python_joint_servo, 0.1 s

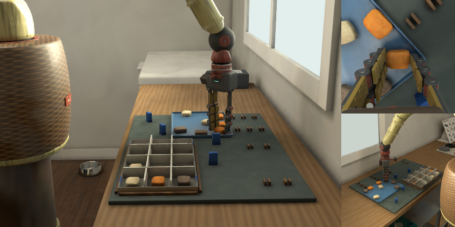R joints -9 50 34 65 0 31 -43, 675 97 45, 0 0 -100, 78 -62 0, 40. Torso joints 423. Camera 583 -1283 487, -5 96 -28, 100 5 -2
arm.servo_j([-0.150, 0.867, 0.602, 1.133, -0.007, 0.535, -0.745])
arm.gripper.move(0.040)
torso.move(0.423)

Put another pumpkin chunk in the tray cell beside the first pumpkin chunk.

arm.servo_j([-0.149, 0.852, 0.602, 1.143, -0.008, 0.540, -0.737])
arm.gripper.move(0.037)
